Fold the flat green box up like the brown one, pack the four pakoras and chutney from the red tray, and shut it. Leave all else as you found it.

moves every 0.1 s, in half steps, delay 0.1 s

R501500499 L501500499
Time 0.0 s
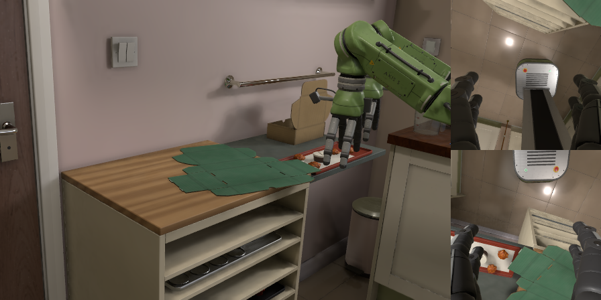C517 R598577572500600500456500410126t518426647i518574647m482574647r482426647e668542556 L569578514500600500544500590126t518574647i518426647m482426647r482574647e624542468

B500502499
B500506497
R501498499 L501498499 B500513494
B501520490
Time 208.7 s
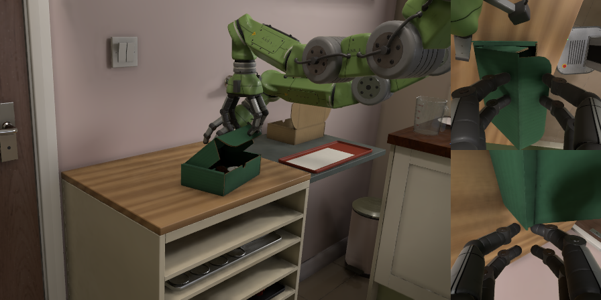C517 R492600592434572482458443429013t518485646i518515647m482515647r482486647e598544560 L514578562505600497586495448042t519529646i518471646m482470647r482529647e555523500

hold
hold
hold
R501498496t500501500 L501504496506500511500t500499500i500501500m500501500r500499500
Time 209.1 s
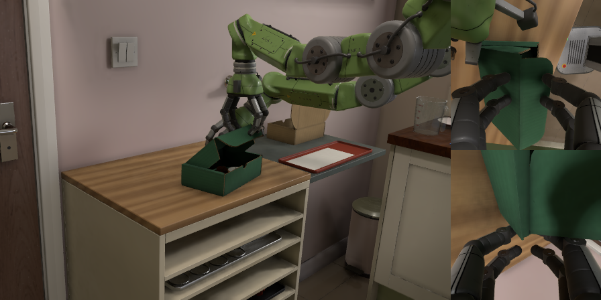C517 R494600590434572481458443430013t518485647i518515647m482515647r482486647e600545559 L514578562505600497586494448043t519529646i518471647m482471647r482529646e555523500

L503508494513500521500t500496499i500506499m500506499r500494499
L506508494515500525500t500488497i500518495m500518495r500482495
R503496497 L506508494515500525500t500480493i500529489m500529489r500471490
L506510494515502525500t500488497i500519494m500520494r500480494
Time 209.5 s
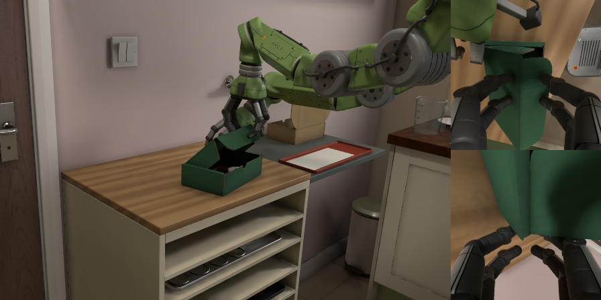C517 R494600590434572481458443430013t518485647i518515647m482515647r482486647e600545559 L514579562493600504585508449034t519525645i518475646m482475646r482526646e560531495

Rt501501500 L504512496515502525500t500498500i500507498m500508498r500491498
L501514496515500525500t500505502i500496502m500496502r500498500
L501516496515500525500t500508503i500489504m500489504r500504502
Rt500502499 L500516497516500524500t500509503i500486505m500486505r500508504
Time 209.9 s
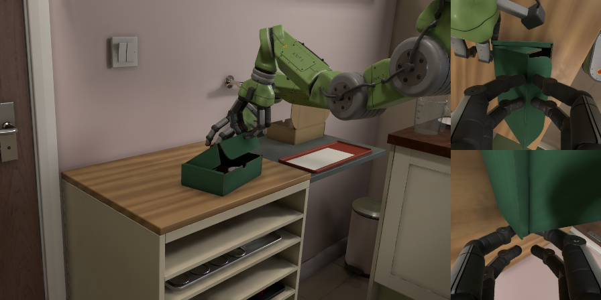C517 R494600590434572481458443430014t519484647i518514647m482515647r482486647e600545559 L514580562475596515582529450008t519515643i518491641m482491641r482515642e568540488

L499516499516500524500t500506503i500489504e532542464
Rt500502499i500500499e499498501 L500516497515500525500t500503502r500505504e530542465
Rt500502499 L500516497515500525500t500502501i500499501m500499501r500502502
L500514500516500526500t500494499i500508498m500509498r500492498
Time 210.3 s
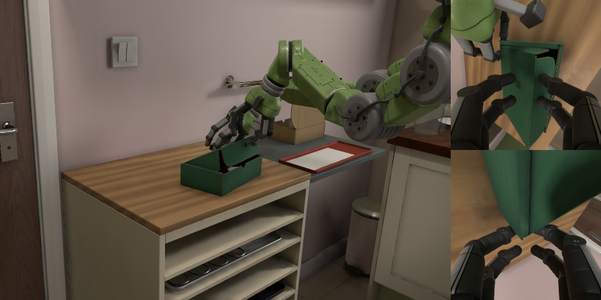C517 R494600590433572481458443430013t518485647i518514647m482515647r482486647e600545559 L514583561459588525575548454031t519524647i518478646m482478646r482525646e574549480

L497516500518500528500t500493498r500490497
Rt501503499 L497516500519500529500
L496514502519500529500
L496508502513500521500r500497500
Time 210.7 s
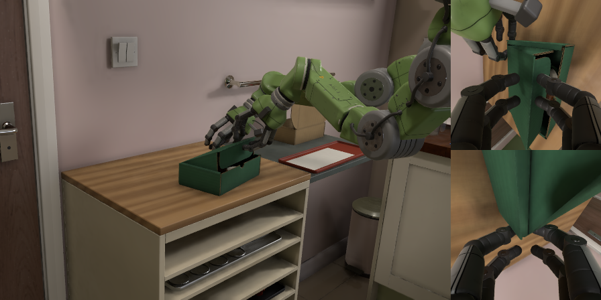C517 R494600590433572482458443430013t518484647i518514646m482515647r482486647e599545559 L514585561444575534564566461019t518520645i518484644m482485645r482520645e581555471

Rt500504499 Lt500501501
Ri500501500
hold
hold
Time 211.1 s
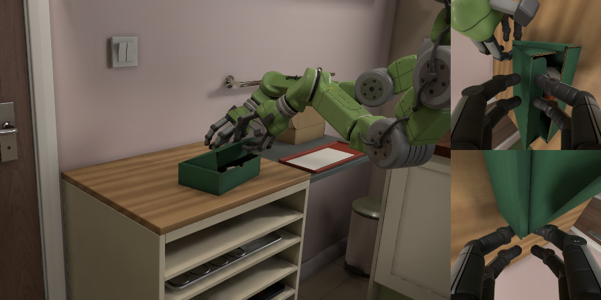C517 R494600590433572482458443430013t518485647i518514646m482515647r482486647e599545559 L514586561438568538558573464017t518518644i518485644m482486644r482518644e583557467

L499508499506502508500
L504512493509504514500
Ri500501501 L507514490512504517500t500499501i500503500m500502500r500497500
Rt501503499 L508512488512504517500
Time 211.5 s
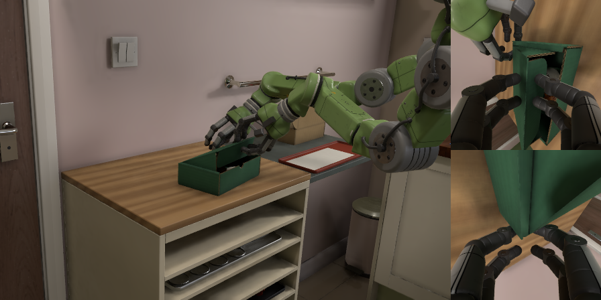C517 R494600590433572481458443430013t518486647i518515646m482515647r482486647e599545559 L515587561435564541554577465017t518519644i518485644m482486644r482518644e585559464

L510514490t500498500
Ri500499500 L508516491m500505498r500497500
Rt500502499 L506518494500500500500m500504498
L506520494499500499500
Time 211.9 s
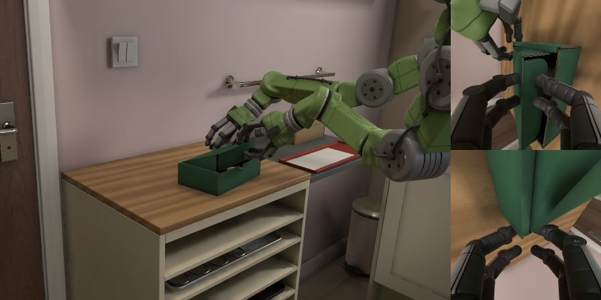C517 R494600590434572481458443430012t519487647i518515647m482515647r482486647e600545559 L516590559432557545548582468016t518517645i518485645m482485645r482518645e587560459

Ri500499499 L504514496
Rt500501499 Lt500500501i500502499m500503499r500498499
Lt500501501i500501500m500501500r500499500
Lt500502501i500499500m500500501r500501500
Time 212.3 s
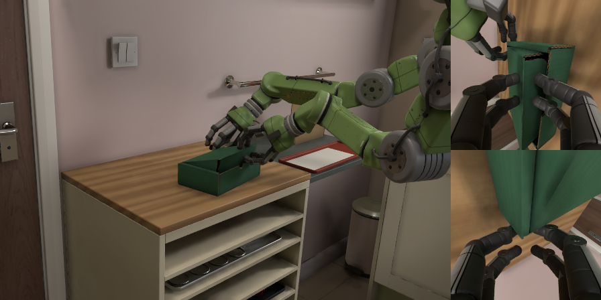C517 R494600590434572481458443430012t519487646i518515647m482515647r482486647e600545559 L517592559432558545548582468017t518518645i518485645m482485645r482518645e587561458

Rt500501500i500499500 Li500499500m500499500
Lt500502500i500498500m500499500r500502501
Lr500503501
Lt500503501i500498501
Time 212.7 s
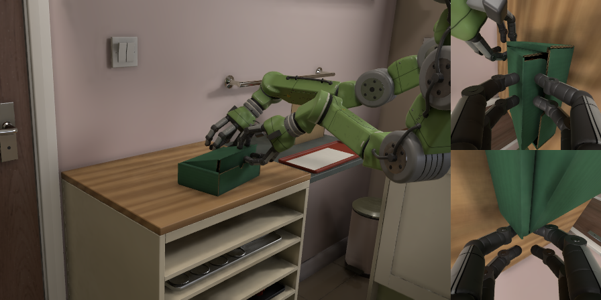C517 R494600590434572481458443430013t519486646i518515647m482515647r482486647e600545559 L517592559432558545548581468020t518519646i518483645m482483646r482519645e587561458

Lt500499500i500502500m500503499r500498500
Lt500497499i500506498m500506498r500493498
hold
Rt500501499 L499498499496500493500t500499500i500502499m500503499r500497499
